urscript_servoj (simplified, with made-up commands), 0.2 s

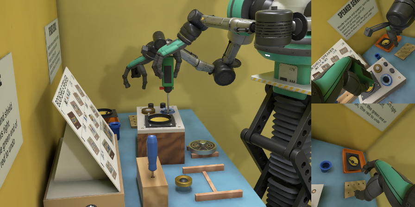R joints -5 24 28 121 4 -94 37, 366 -502 195, 1 0 -100, 56 -83 0, 60, tips 15 9 124, 24 84 125, 6 84 125, -10 40 66, -21 39 60. L joints 89 -6 -90 90 54 -71 69, 370 -251 291, -1 -5 -100, -82 57 -2, 36, tips 12 -21 124, 23 -71 126, 5 -72 126, -12 -69 121, -28 -66 109. Torso joints 372. Base. Camera 1107 858 593, -50 -81 -30, -85 53 -2
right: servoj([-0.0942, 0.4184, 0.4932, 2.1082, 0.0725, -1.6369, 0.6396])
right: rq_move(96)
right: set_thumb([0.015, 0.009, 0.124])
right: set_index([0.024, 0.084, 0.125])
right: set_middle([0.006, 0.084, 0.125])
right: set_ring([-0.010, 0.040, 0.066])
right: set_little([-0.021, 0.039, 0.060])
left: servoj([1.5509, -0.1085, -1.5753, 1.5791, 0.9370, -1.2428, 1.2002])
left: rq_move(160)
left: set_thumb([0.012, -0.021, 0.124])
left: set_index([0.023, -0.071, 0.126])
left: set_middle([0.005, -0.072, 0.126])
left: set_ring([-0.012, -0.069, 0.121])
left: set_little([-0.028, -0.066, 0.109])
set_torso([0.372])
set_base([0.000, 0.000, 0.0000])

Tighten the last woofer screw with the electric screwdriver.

right: servoj([-0.0969, 0.4173, 0.4933, 2.1126, 0.0713, -1.6377, 0.6402])
right: rq_move(94)
right: set_ring([-0.010, 0.040, 0.067])
right: set_little([-0.021, 0.039, 0.059])
left: servoj([1.5581, -0.1425, -1.5706, 1.5702, 0.9080, -1.3357, 1.3297])
left: rq_move(201)
left: set_thumb([0.006, -0.059, 0.109])
left: set_index([0.022, -0.052, 0.120])
left: set_middle([0.005, -0.061, 0.123])
left: set_ring([-0.011, -0.060, 0.119])
